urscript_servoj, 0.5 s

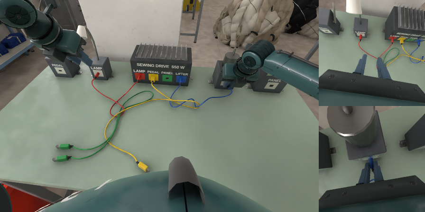R joints 72 38 -75 84 57 -72 46, 619 -209 869, 46 1 -89, 1 -100 -1, 11. L joints 117 69 -109 115 82 -67 41, 497 298 1012, 51 -7 -86, -14 -99 0, 30. Torso joints 348. Base. Head 7 48. Camera 104 10 1274, 67 8 -74, 12 -99 0
servoj([1.2575, 0.6632, -1.3157, 1.4584, 0.9949, -1.2534, 0.8006]) # right
rq_move(228) # right
servoj([2.0453, 1.1991, -1.9042, 2.0088, 1.4349, -1.1779, 0.7100]) # left
rq_move(185) # left
set_torso([0.348])
set_base([0.000, 0.000, 0.0000])
set_head([0.1220, 0.8393])

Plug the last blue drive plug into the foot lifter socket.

servoj([1.2495, 0.6722, -1.3120, 1.4747, 0.9603, -1.2276, 0.8184]) # right
rq_move(255) # right
servoj([2.0453, 1.1985, -1.9037, 2.0062, 1.4368, -1.1784, 0.7075]) # left
set_base([0.000, 0.000, 0.0008])
